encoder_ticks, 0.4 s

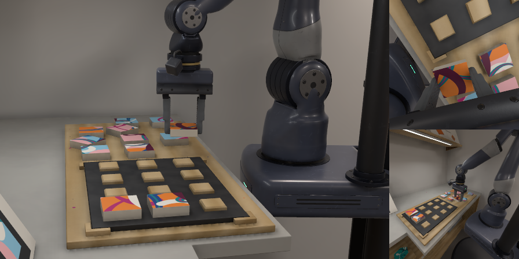R joints -19 7 120 0 52 -74, 310 87 73, 0 0 -100, 100 5 0, 54. Torso joints 426. Camera 323 1143 338, -3 -97 -25, -100 3 2
1832,2133,3418,2051,2641,1208,54,426

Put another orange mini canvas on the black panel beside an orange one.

1599,2192,3339,2051,2664,1772,45,426
